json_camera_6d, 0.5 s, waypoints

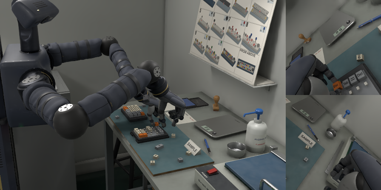R 91 98 1320, -8 94 33, 90 -7 43, 12, tips 15 28 124, 15 66 126, 6 43 74, -10 40 66, -21 39 60. L 60 121 1713, 1 91 41, -92 17 -36, 5, tips 15 -33 124, 15 -61 126, 7 -44 72, -9 -40 64, -21 -39 58. Base. Camera 793, 1 -93 -36
{"right": {"position": [0.091, 0.098, 1.320], "rotation": [-0.431, -0.334, 0.838, 0.898, -0.071, 0.433], "gripper": 0.012, "thumb": [0.015, 0.028, 0.124], "index": [0.015, 0.066, 0.126], "middle": [0.006, 0.043, 0.074], "ring": [-0.010, 0.040, 0.066], "little": [-0.021, 0.039, 0.060]}, "left": {"position": [0.060, 0.121, 1.713], "rotation": [0.401, 0.377, -0.835, -0.916, 0.173, -0.362], "gripper": 0.005, "thumb": [0.015, -0.033, 0.124], "index": [0.015, -0.061, 0.126], "middle": [0.007, -0.044, 0.072], "ring": [-0.009, -0.040, 0.064], "little": [-0.021, -0.039, 0.058]}, "base": [0.000, 0.000, 0.000]}

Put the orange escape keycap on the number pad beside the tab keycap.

{"right": {"position": [0.090, 0.098, 1.320], "rotation": [-0.431, -0.334, 0.838, 0.898, -0.072, 0.433], "gripper": 0.011, "thumb": [0.015, 0.028, 0.124], "index": [0.014, 0.065, 0.126], "middle": [0.006, 0.043, 0.075], "ring": [-0.010, 0.040, 0.067], "little": [-0.021, 0.039, 0.060]}, "left": {"position": [0.059, 0.127, 1.715], "rotation": [0.394, 0.383, -0.836, -0.919, 0.198, -0.342], "gripper": 0.003, "thumb": [0.015, -0.034, 0.124], "index": [0.015, -0.060, 0.126], "middle": [0.007, -0.044, 0.072], "ring": [-0.010, -0.040, 0.064], "little": [-0.021, -0.039, 0.058]}, "base": [0.000, 0.000, 0.000]}
